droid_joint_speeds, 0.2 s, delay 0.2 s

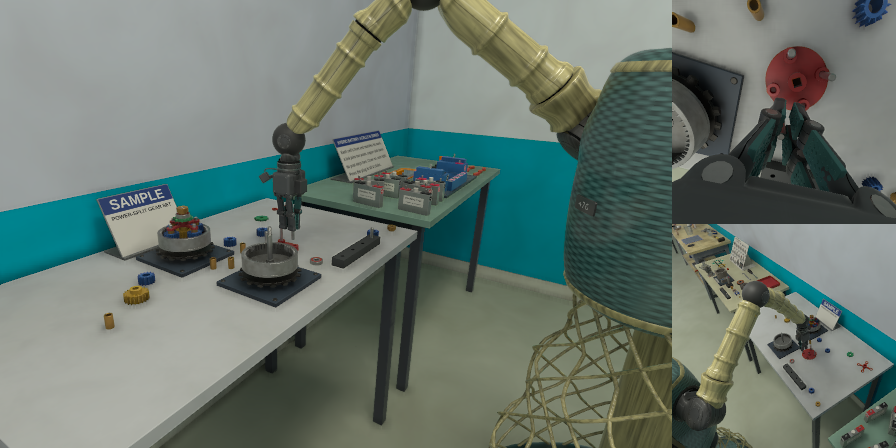R joints 130 6 -9 94 5 -37 18, 792 -360 93, -1 0 -100, -53 -85 0, 8. Torso joints 634. Base. Camera 715 767 483, -4 -94 -33, -100 3 3

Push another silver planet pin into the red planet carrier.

[-0.09, -0.01, 0.02, -0.10, 0.01, -0.01, 0.01, 1.00, 0.000, 0.000, 0.000, 0.00]
